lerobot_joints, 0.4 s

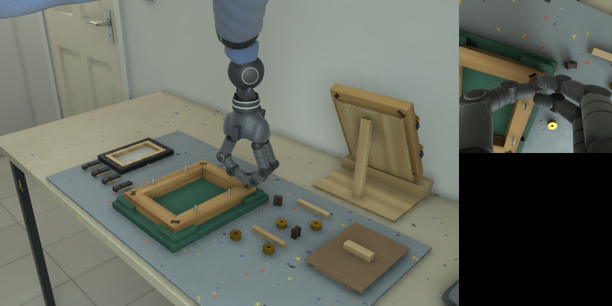R joints 104 32 -127 93 -61 10 -136, 828 -245 72, 1 0 -100, 25 -97 0, 0, tips 0 -13 159, 15 11 161, -15 7 159. Torso joints 725. Base. Camera 154 -921 614, 61 66 -44, 73 -68 -1
{"j1.pos": 104.5, "j2.pos": 32.5, "j3.pos": -126.8, "j4.pos": 92.7, "j5.pos": -60.5, "j6.pos": 10.2, "j7.pos": -135.5, "grip.pos": 0, "thumb_x.pos": 0.0, "thumb_y.pos": -12.7, "thumb_z.pos": 158.5, "index_x.pos": 15.2, "index_y.pos": 11.4, "index_z.pos": 160.6, "middle_x.pos": -15.2, "middle_y.pos": 7.3, "middle_z.pos": 158.5, "t1.pos": 725.0, "forward.pos": 0.0, "left.pos": 0.0, "turn_left.pos": 0.0}

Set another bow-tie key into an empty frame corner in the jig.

{"j1.pos": 104.0, "j2.pos": 33.8, "j3.pos": -126.3, "j4.pos": 93.8, "j5.pos": -59.0, "j6.pos": 9.2, "j7.pos": -135.1, "grip.pos": 0, "thumb_x.pos": 0.0, "thumb_y.pos": -8.8, "thumb_z.pos": 156.6, "index_x.pos": 15.2, "index_y.pos": 5.8, "index_z.pos": 158.2, "middle_x.pos": -15.2, "middle_y.pos": 7.1, "middle_z.pos": 158.5, "t1.pos": 725.0, "forward.pos": 0.0, "left.pos": -0.1, "turn_left.pos": 0.0}
